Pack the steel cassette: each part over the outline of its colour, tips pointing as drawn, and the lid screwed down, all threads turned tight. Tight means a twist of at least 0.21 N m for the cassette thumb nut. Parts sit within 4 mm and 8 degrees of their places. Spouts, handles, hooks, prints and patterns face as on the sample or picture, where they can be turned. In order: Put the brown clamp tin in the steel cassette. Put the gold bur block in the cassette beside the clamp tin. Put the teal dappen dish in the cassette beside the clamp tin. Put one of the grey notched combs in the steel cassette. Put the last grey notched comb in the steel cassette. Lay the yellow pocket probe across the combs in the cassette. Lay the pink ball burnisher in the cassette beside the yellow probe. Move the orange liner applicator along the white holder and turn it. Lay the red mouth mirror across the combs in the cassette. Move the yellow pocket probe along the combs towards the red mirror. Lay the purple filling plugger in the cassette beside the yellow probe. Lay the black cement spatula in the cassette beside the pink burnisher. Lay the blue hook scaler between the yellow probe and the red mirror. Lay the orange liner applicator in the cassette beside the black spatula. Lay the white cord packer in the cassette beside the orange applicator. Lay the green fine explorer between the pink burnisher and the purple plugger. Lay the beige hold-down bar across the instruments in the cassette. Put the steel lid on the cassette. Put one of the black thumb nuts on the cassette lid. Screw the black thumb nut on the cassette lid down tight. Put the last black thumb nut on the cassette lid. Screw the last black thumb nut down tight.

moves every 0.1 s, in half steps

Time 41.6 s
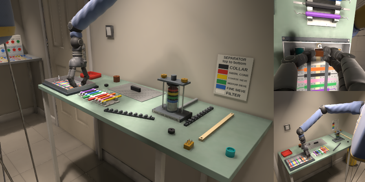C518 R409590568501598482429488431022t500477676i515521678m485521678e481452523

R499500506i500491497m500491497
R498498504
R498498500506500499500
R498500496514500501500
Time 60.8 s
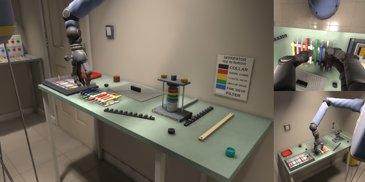C518 R430574527516598487428521566040t500468677i515530678m485531678e499431514

R586496416500498504500e596496417
R586494418e597494411
R586496418502498502500e592498404
R586498416502496502500e593496396
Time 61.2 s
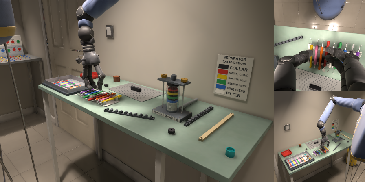C518 R450574509514598489426518565040t500468677i515530678m485531678e520430495

R586496416502496502500e590496386
R586498416500498502500e587500376
R584496419500498502500e585498368
R582496421502498502500e574496361
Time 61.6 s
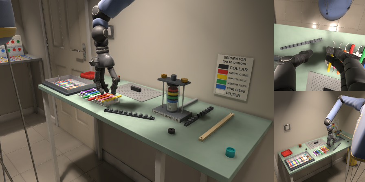C518 R469574492512599490424515563040t500468677i515530678m485531678e538429469

R578498423502498502500
R575498428502496502500
R573496430
R571496432502498502500
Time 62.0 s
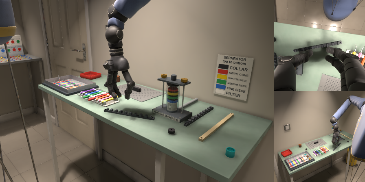C518 R485574476510599492423513562040t500468677i515530678m485531678e551429437

R567496432502498502500
R567498432
R566498437502498500500
R566498437502498502500
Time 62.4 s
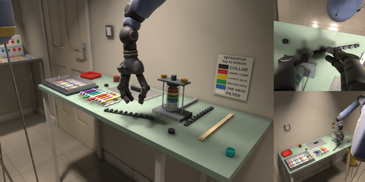C518 R500574462509599494422511561040t500468677i515530678m485531678e555432404

R567496434502498502500
R571496430502496502500
R573496428
R579496425502498500500e462514349
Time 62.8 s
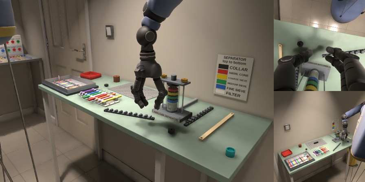C518 R516574447507600495420508559040t500468677i515530678m485531678e551435370

R581496425502498502500e454514354
R584498421502498502500e449510363
R586496418502496502500e447504377
R586496418e448502393
